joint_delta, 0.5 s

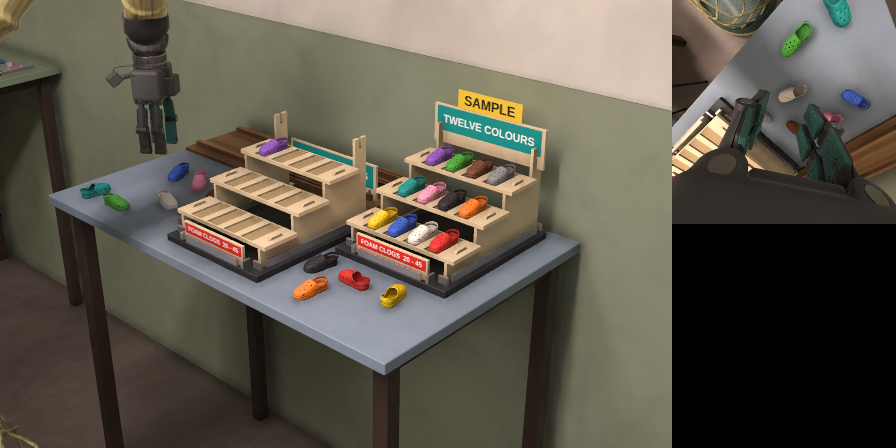R joints 140 16 36 122 -53 -43 -62, 587 -45 146, 1 -1 -100, 78 62 0, 48. Torso joints 614. Base. Camera -283 -1617 793, 58 69 -43, 76 -65 -2

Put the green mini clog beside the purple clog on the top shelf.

R519377484538555617754500 B500500500
